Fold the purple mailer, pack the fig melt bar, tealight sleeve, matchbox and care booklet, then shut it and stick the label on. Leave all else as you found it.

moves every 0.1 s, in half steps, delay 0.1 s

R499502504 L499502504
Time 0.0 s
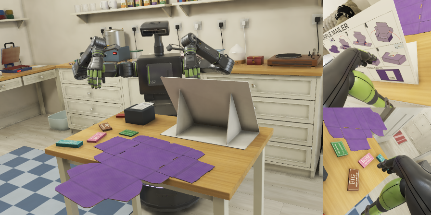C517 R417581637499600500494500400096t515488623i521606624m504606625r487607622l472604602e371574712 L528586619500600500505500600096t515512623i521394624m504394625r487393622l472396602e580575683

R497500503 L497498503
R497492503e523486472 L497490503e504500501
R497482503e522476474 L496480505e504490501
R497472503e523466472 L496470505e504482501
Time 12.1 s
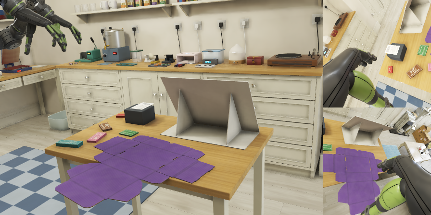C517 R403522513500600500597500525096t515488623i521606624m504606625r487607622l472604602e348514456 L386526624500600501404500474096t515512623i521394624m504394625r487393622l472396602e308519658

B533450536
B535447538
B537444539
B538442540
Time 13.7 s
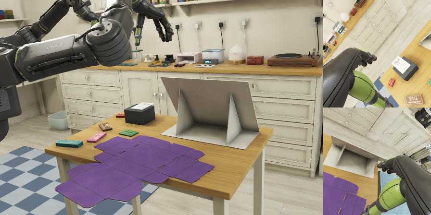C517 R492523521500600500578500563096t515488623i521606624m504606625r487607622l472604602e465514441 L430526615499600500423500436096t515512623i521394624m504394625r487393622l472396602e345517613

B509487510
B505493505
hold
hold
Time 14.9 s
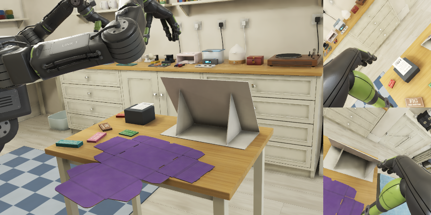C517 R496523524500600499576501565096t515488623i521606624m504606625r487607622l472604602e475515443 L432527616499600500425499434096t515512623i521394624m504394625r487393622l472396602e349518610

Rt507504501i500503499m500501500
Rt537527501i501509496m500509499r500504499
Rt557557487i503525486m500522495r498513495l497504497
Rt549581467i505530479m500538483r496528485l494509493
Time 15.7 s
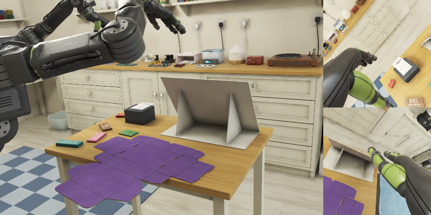C517 R496523524500600499576501565033t565596578i526639602m504651604r483641601l462619590e475514443 L432527616499600500425499434096t515512623i521394624m504394625r487393622l472396602e349518610

Rt493505497i501504496l498503496
Rt495502500m500501499 Lt507496501i500497499m500499500
Ri501503496 Lt537473501i501491496m500491499r500496499
Rt499500500i500503496l500502497 Lt557443487i503475486m500478495r498487495l497496497
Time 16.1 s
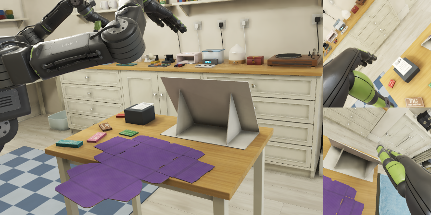C517 R496523524500600499576501565029t556604575i527643598m505653602r482645597l460621588e475514443 L432527616499600500425499434096t520509624i521393624m504393625r487393622l472396602e349518610

Ri500501499 Lt549419467i505470479m500462483r496472485l494491493
Lt509414453i505473478m500465479r496470480l490484486
Lt485440464l491484485
Ri500501499 Li501495495l494492492
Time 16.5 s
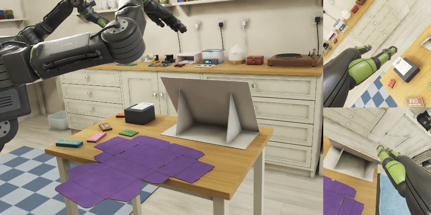C517 R496523524500600499576501565030t555604574i527644597m505653602r482645597l461621588e475514443 L432527616499600500425499434044t574416587i526363605m504352607r484362605l465385595e349517610

Lt489490495i500497497m501500500
Lt496503506i501506505m500526517r500511509l499502501
Lt491511513i502516512m501583516r503557521l503526514
Lt483517516i502525517m501605475r506597494l512567505
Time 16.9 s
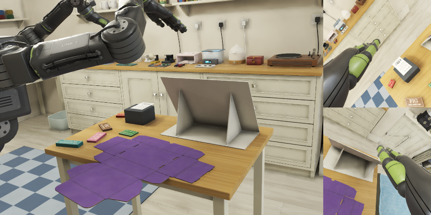C517 R496523524500600499576501565030t555604574i527645595m505653602r482645597l461621588e475514443 L432527616499600500425499434021t558401580i527364606m504366617r483366607l461384593e349517610

Lt475517511i502519511m501575445r506586451l516577471
Lt483511505m501528448r504543440l511550452
Lt491506502i500506503
Lt499503500m500500492r500499489
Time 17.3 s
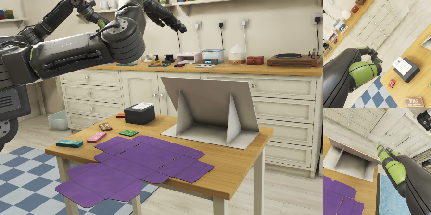C517 R496523524500600499576501565030t555604574i527645595m505653602r482645597l461621588e475514443 L432527616499600500425499434000t533419594i529387619m506460569r490463565l477465565e349518610

Lt500502501r500500497l501499495
R497498500 Lt500502500l500498497
R495500503502500501500 Lt500501500r500500499l500498497
R491504508503500505500 Ll500500498
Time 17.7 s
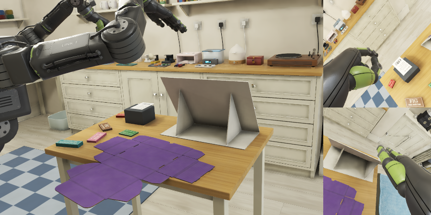C517 R496523524500600499576501565030t555604574i527645595m505653602r482645597l461621588e475514443 L432527616499600500425499434000t533422595i529390621m505460564r490463559l478463556e349518610

R485506511508498509500e500502497 Ll500500499
R480510517511498512500e500500494
R475512521513498516500e500500494
R468514525516500521500e500502494
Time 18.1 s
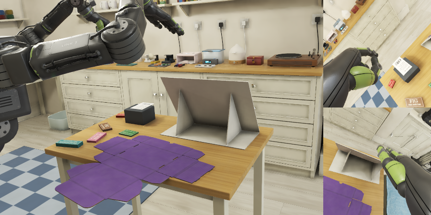C517 R493525528492600506575502566030t555604574i527645595m505653602r482645597l461621588e475515443 L432527616499600500425499434000t533422594i529390621m505460564r490462559l478462554e349517610

R463514529519500527500e499504492
R457514532520502532500e499504492
R452514533523504538500e499504492
R448510534524506543500e499506489
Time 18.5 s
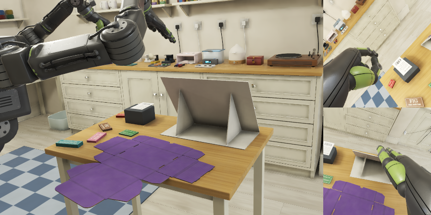C517 R484529535471594520575509566030t555604574i527645595m505653602r482645597l461621588e474515441 L432527616499600500425499434000t533422594i529390621m505460564r490462559l478462554e349518610

R445504532524508549500e499506489
R443498530526510556500e499508486
R443492528525514563500e497504482
R444482526523518569500e497506482
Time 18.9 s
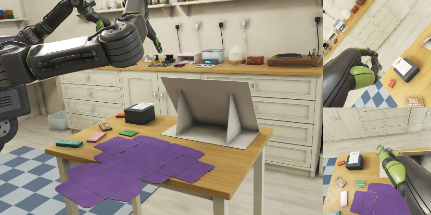C517 R471529543440570539572526564030t555604574i527645595m505653602r482645597l461621587e474516437 L432527616499600500425499434000t533422594i529390621m505460564r490462559l478462554e349517610

R452472523521520575500e497506485
R459466518520522582500e495504481
R467460514517524585500l499502497e495506481
R478454510513526590500e495508481
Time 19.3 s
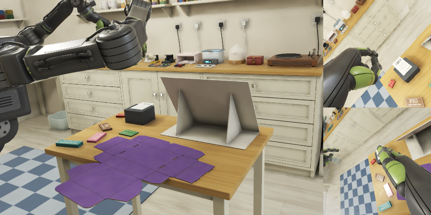C517 R461521549421521558558555560030t555604574i527645595m505653602r482645597l461621587e473517433 L432527616499600500425499434000t533422594i529390621m505460564r490462559l478462554e349518610

R491452505511526593500e495508481
R503454500508526596500e494504479
R513458497504524598500e492500478
R524464494502526601500e492504478
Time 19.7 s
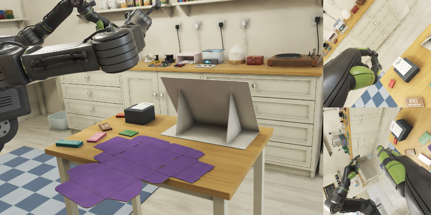C517 R461509551440464572520580557030t555604574i527645595m505653602r482645597l460621588e472518428 L432527616499600500425499434000t533422594i529390621m505460564r490462559l478462554e349517610

R532476490498526602500e492508475
R540492487496526604500e491504474
R547510485494526607500e491506477
R550528482490526609500e491506479
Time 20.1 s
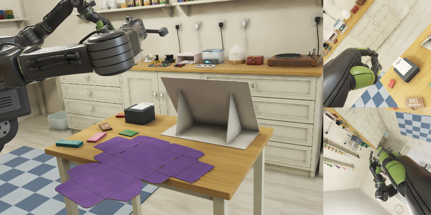C517 R472505549497440580468576557030t555604574i527645595m505653602r482645597l460621588e469519422 L432527616499600500425499434000t533422594i529390621m505460564r490462559l478462554e349518610

R548548477487528609500e489506475
R542566472485530611500
R533582467484530609500
R522596461481532607500e488504477
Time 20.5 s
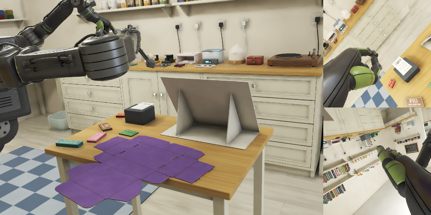C517 R485518543556471578432537563030t555604574i527645595m505653602r482645597l460621587e467520416 L432527616499600500425499434000t533422594i529390621m505460564r490462559l478462554e349518610

R513608453476534603500e487506476
R506618443473536597500
R502624429469540589500
R501628412462542580500
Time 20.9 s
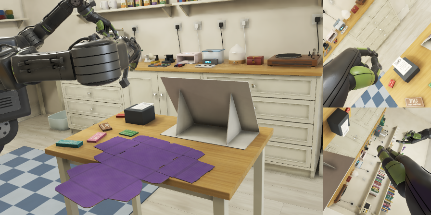C517 R489546531573535558438498579030t555604574i527645595m505653602r482645597l460621587e464522410 L432527616499600500425499434000t533422594i529390621m505460564r490462559l478462554e349518610

R502632392455540569500
R502632371450536560500
R499628352445528550500
R490618338443518546500
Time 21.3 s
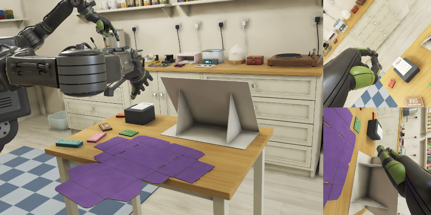C517 R488577504555582517464504593030t555604574i527645595m505653602r482645597l460621587e458525402 L432527616499600500425499434000t533422594i529390621m505460564r490462559l478462554e349518610

R480604334446506543500
R470582346455496541500
R464564363466488537500
R460546380476486535500
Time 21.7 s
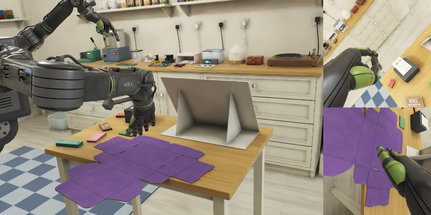C517 R482599467526595483461526588030t555604574i527645595m505653602r482645597l460622587e448529392 L432527616499600500425499434000t533422594i529390621m505460564r490462559l478462554e349518610

R458534397486484532500e467508477
R457526411493484530500e469514481
R457518424495486527500
R459514434499486526500
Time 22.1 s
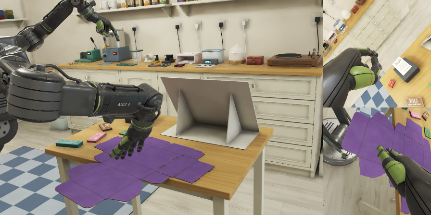C517 R472606445505597477445522581030t555604574i527645595m505653602r482645597l460622587e440531386 L432527616499600500425499434000t533422594i529390621m505460564r490462559l478462554e349518610

R460510442503488524500l500502497
R463504453506490521500
R467502462506492518500
R472500468504494514500
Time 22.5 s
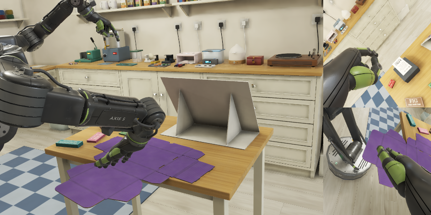C517 R463608434490597480435509576030t555604574i527645595m505654602r482645597l460622587e434532383 L432527616499600500425499434000t533422594i529390621m505460564r490462559l478462554e349517610

R478498476505496509500
R483498483505496507500
R488498490503498505500
R493498496
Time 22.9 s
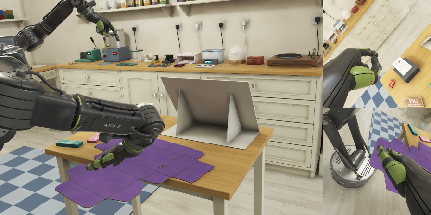C517 R458608429483597483433501574030t555604574i527645595m505654602r482645597l460622587e431532381 L432527616499600500425499434000t533422594i529390621m505460564r490462559l478462554e349517610

hold
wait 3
R497496500
R494496500
R494496500
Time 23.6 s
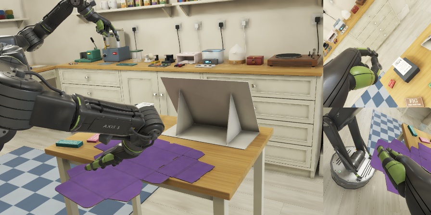C517 R458608429482597484433500574030t555604574i527645595m505654602r482645597l460622587e431532381 L432527616499600500425499434000t533422594i529390621m505460564r490462559l478462554e349517610

hold
hold
R497504500 L506522484503510497500
R497512500 L513546466504522495500
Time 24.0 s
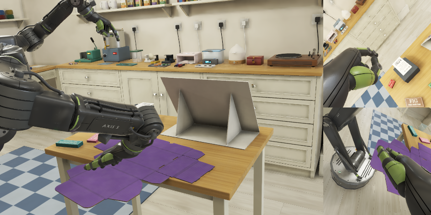C517 R457608429482597484433500574030t555604574i527645595m505654602r482645597l460622587e431532381 L433527616500600500424500435000t533422594i529390621m505460564r490462559l478462554e349517610

R498516499e509504505 L519562456505530494500
R500518500500498500500e509506505 L523566451505534491500
R499520502e515498507 L524572447505536491500
R497522500e516494509 L522572446506536492500
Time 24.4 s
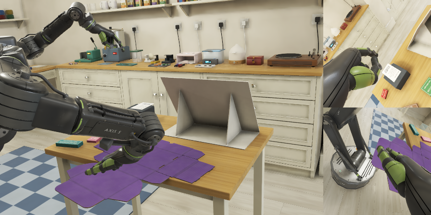C517 R458612429482597484432500574030t555604574i527645595m505654602r482645597l460622587e432532382 L438541606505600504411506454000t533422594i529390621m505460564r490462559l478462554e347527611

R496526499e524490512 L522572448506534492500
R499528502500500500500e527486515 L522570448505534491500
R499530502e528488516 L524574447505536491500
R497532500e528490516 L524572447505536491500
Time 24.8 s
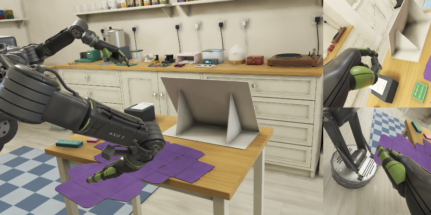C517 R458618429482597483432500574030t555604574i527645595m505654602r482645597l460622587e437530384 L444558594512599506403513479000t533422594i529390621m505460564r490462559l478462554e346537611

R498532499e527492518 L524572447505534491500
R497530500e527496518 L522572448506534492500
R497530500e527498518 L522572448508534491500
R497532500e527502520 L522572448505534491500
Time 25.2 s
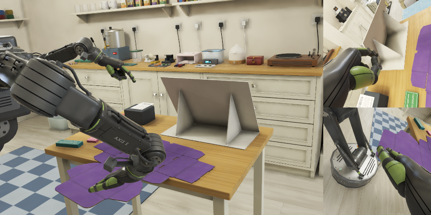C517 R457626429482597483432500573030t555604574i527645595m505654602r482645597l460622587e443528388 L450574583519598506402519506000t533422594i529390621m505460564r490462559l478462554e347547609

R497530500 L524570450505536491500
R497530500 L524572450505536491500
R498532499 L522574448505534491500
R500532500l500501498 L522572448508534491500
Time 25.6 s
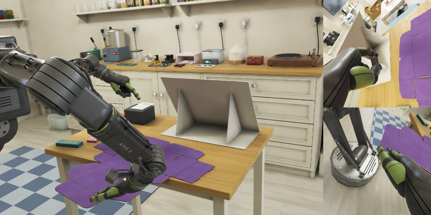C517 R457633429482597484432500573030t555604574i527645595m505654602r482645597l460622586e448529392 L456590571527596504409524533000t533422594i529390621m505460564r490462559l478462554e350555605

R497530500 L524570450508536491500
R497530500l499502497 L524570450505536491500
R497528500l499502497e515518520 L522572448505534491500
R497526500e513516516 L522572448506534492500
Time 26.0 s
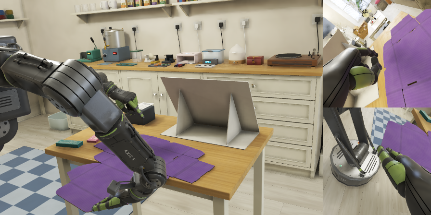C517 R458641429482597484432500573030t555604574i527645595m505653602r482645597l460621587e453532397 L462606560533594500422528556000t533422594i529390621m505460564r490462559l478462554e356561599

R497522500l500501498e511514515 L524572450506536492500
R499518502e510516513 L524568452508534491500
R499516502e507516511 L522562456506532492500
R497514500 L517550462505526494500
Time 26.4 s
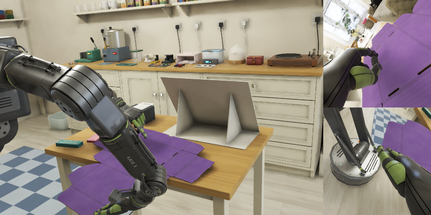C517 R458646429482597484432500573030t555604574i527645595m505654602r482645597l461621588e456535400 L468622548538592495441528575000t533422594i529390621m505460564r490462559l478462554e364569590

L508528478502516494500
R497500500 L500508494
hold
hold
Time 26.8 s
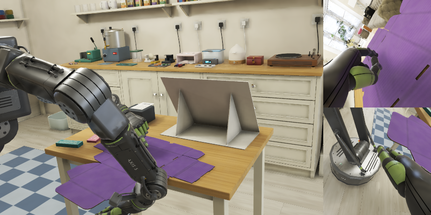C517 R457648429482597484432500573030t555604574i527645595m505654602r482645597l461620588e456536401 L470628544540591492449529581000t533422594i529390621m505460564r490462559l478462554e369573582

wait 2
L497496500
hold
L496496502
hold
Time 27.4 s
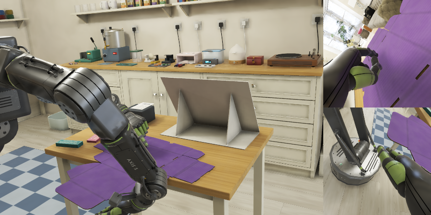C517 R457648429482597484432500573030t555604574i527645595m505654602r482645597l461620588e456536401 L470628544540591492449529581000t533422594i529390621m505460564r490462559l478462554e368573582

hold
hold
R487506510 L497516497
R475512518 L497534497
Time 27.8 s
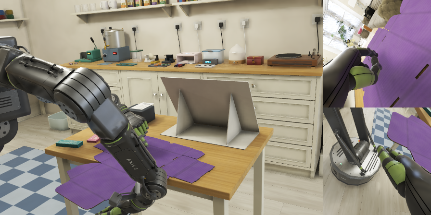C517 R457648429482597484432500573030t555604574i527645595m505653602r482645597l461621588e456536401 L470628545540591493449529581000t533422594i529390621m505460564r490462559l478462554e368573582

R471516522 L496538499
R471516522 L497530500
R471516522 L497526500
R472514521 L499522502
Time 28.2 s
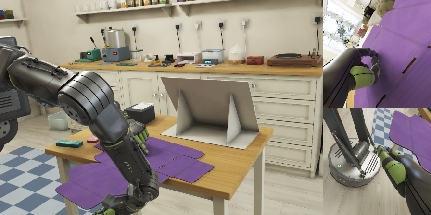C517 R451652434482597484432500573030t555604574i527645595m505654602r482645597l461621588e457538403 L470636544540591492449529581000t533422594i529390621m505460564r490462559l478462554e369577578

R481506513 L497516500
hold
Li501505502
hold
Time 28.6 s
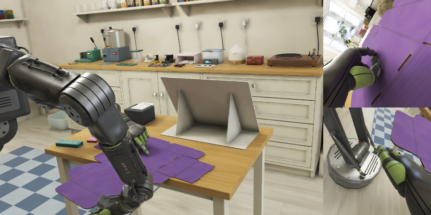C517 R448654436482597484432500573030t555604574i527645595m505654602r482645597l461621588e458540404 L470637544541591491450531581000t533422594i528386620m505460564r490462559l478462554e369578576

Li502506502
Li502507502
R497486500 Li502507503
R496466499 Li502507503
R494450498 L494510500i501508503
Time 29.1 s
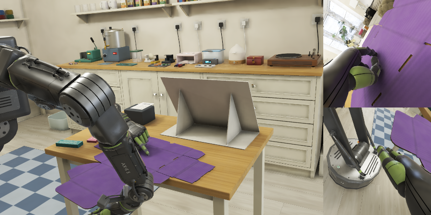C517 R448653436482597484432500573030t555604574i527645595m505654602r482645597l461621588e458539403 L470637544541591491450531581000t533422594i528387620m505460564r490462559l478462554e369578576

R495446496l499502497 Li501508503
R495446496 Li501509503
R496444499
R497436503498502499500 Li502509503
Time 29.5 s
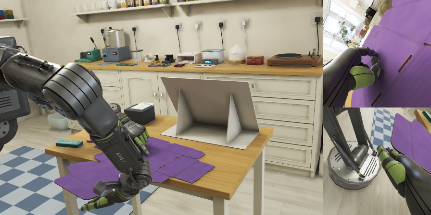C517 R448640435482597484432500573030t555604574i527645595m504653602r482645597l460621588e451531394 L470637544541591490450531580000t533422594i528388621m505460564r490462559l478462554e369579576

R499426504495506496500 Li502510503
R500416506494508495500
R501412508494508495500
R503412513494510495500 Li502510503
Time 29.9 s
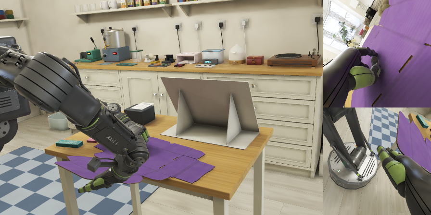C517 R448627436484597482435504576030t555604574i527645595m504653602r482645597l460621588e443525388 L470637544541591490450532580000t533422594i528389621m505460564r490462559l478462554e369579576

R506414518494510495500
R509414526494512495500
R511418533494516495500 Li501510503
R515422538495518493500r500501498
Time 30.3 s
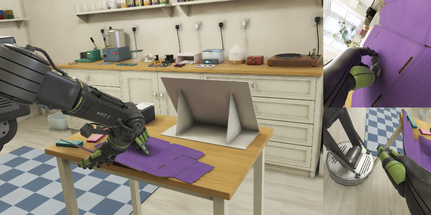C517 R450608439487597478442511581030t555604574i527645595m504653602r482644599l460621588e435520383 L470637544541591490450532580000t533422594i529389621m505460564r490462559l478462554e369579576

R516422543494518492500r500502498 Li501510504
R517430551494520492500
R521440562494522492500r501502498
R523450569492524494500r501502498 Li501510503
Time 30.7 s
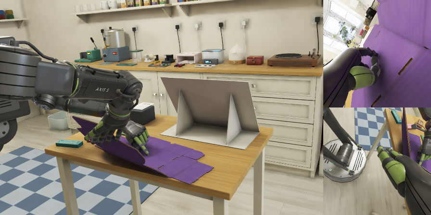C517 R454592448489596475455518587030t555604574i527645595m504653602r482645598l460621588e433520382 L470637544541590490450532580000t533422594i529390621m505460564r490462559l478462554e369579576

R526456574490526494500r501501498
R528464578492524494500r500499500
R528474581492522494500r499499501l500504495
R529486584494520495500l501505494
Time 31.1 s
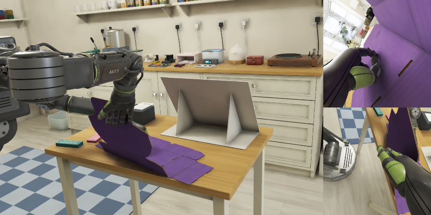C517 R460582463489595471474525593030t555604574i527645595m504653602r483646596l460619590e444523388 L470637544542590490450532580000t533422594i529391622m505460564r490462559l478462554e369579576

R534496584495518496500l500504494
R534500578497516497500r500499501l499504494 L496514502507500504500
R530502570497516497500l499503495e549516560
Rl499502495e525502532
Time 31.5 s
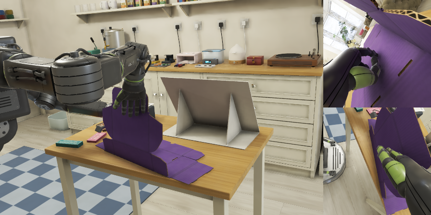C517 R467581481488594469488529595030t555604574i527645595m504653602r482645597l461622587e458529401 L470637544542590490450532580000t533422594i529390621m505460564r490462559l478462554e369579576

R492498488501496498500l498502494
R473498446503488500500
R465498426503484503500
R465500424503482505500
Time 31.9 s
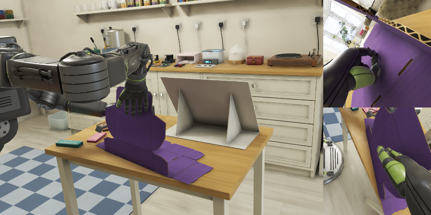C517 R467581481489594469488530595030t555604574i527645595m504653602r482645598l460624583e457528401 L470637544542590490450532580000t533422594i529390621m505460564r490462559l478462554e369578576

R467508428503482505500l499501497
R469522432503482505500l499501498
R470536436506480505500l499501499
R472546440508480506500l500500501
